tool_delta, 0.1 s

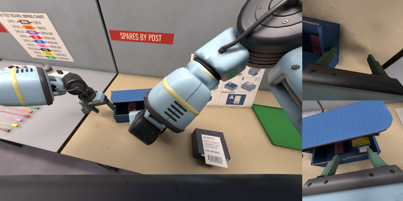R -34 400 292, -8 65 76, 99 0 11, 80. L -261 458 342, 21 97 12, -98 22 -3, 90. Base. Head 0 48. Camera 508, 0 74 67, 100 0 0

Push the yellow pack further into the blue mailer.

R502497508500500500500 L500500500 B500500500
